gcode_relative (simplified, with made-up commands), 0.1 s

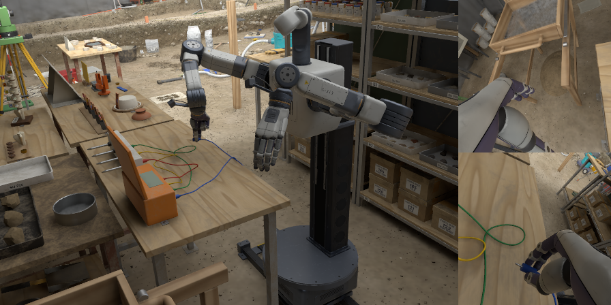R 426 -228 893, 10 5 -99, -50 -86 -9, 7, tips 14 34 125, 24 56 126, 5 58 125, -10 42 56, -22 41 51. L 482 414 1073, -8 -14 -99, -83 -53 15, 96, tips 15 12 123, 21 -106 124, 4 -106 125, -13 -107 122, -28 -104 102. Base. Camera 1077 1362 1600, -41 -81 -42, -88 48 -7

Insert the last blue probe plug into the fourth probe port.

T1 G91 G1 X10.2 Y-20.1 Z0.0 A0.7 B-0.4 C2.2 S0.4
